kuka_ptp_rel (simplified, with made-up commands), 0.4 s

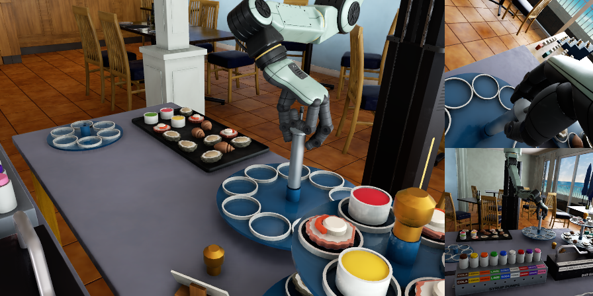R joints -29 38 60 37 -103 -96, 530 383 201, 1 1 -100, -67 75 0, 31, tips 20 31 149, 30 81 150, 8 81 150, -13 49 80. Torso joints 826. Base. Camera 903 1034 517, -27 -86 -43, -96 29 1

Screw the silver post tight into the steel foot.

PTP_REL {A1 -2.75, A2 10.66, A3 -20.34, A4 -6.51, A5 -4.79, A6 -24.73}
GRIP(31.5)
